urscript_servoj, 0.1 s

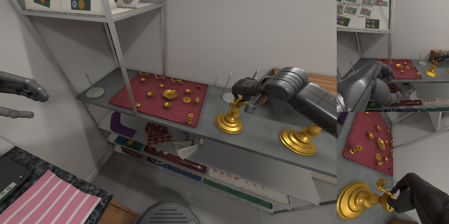R joints 63 65 -52 115 52 -69 2, 515 -325 199, 32 -38 -87, 81 58 5, 0, tips 15 36 124, 16 56 126, 6 45 63, -10 43 56, -22 42 51. L joints 81 114 -58 125 140 -51 13, 302 319 365, 8 -70 -71, -98 10 -20, 40, tips 15 -20 124, 21 -74 125, 4 -74 125, -12 -75 122, -27 -77 109. Torso joints 323. Base. Head 0 45. Camera 81 0 566, 69 0 -72, 0 -100 0
servoj([1.0965, 1.1406, -0.9091, 2.0051, 0.9099, -1.1987, 0.0321]) # right
rq_move(255) # right
set_thumb([0.015, 0.036, 0.124]) # right
set_index([0.016, 0.056, 0.126]) # right
set_middle([0.006, 0.045, 0.063]) # right
set_ring([-0.010, 0.043, 0.056]) # right
set_little([-0.022, 0.042, 0.051]) # right
servoj([1.4099, 1.9824, -1.0058, 2.1784, 2.4478, -0.8922, 0.2200]) # left
rq_move(150) # left
set_thumb([0.015, -0.020, 0.124]) # left
set_index([0.021, -0.074, 0.125]) # left
set_middle([0.004, -0.074, 0.125]) # left
set_ring([-0.012, -0.075, 0.122]) # left
set_little([-0.027, -0.077, 0.109]) # left
set_torso([0.323])
set_base([0.000, 0.000, 0.0000])
set_head([-0.0022, 0.7841])

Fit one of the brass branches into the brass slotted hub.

servoj([1.1153, 1.0705, -0.9241, 2.0054, 0.7887, -1.3338, 0.1906]) # right
rq_move(253) # right
set_thumb([0.020, 0.064, 0.111]) # right
set_index([0.022, 0.026, 0.110]) # right
set_ring([-0.011, 0.043, 0.056]) # right
set_little([-0.021, 0.041, 0.051]) # right
set_thumb([0.015, -0.019, 0.124]) # left
set_base([0.000, 0.000, -0.0002])
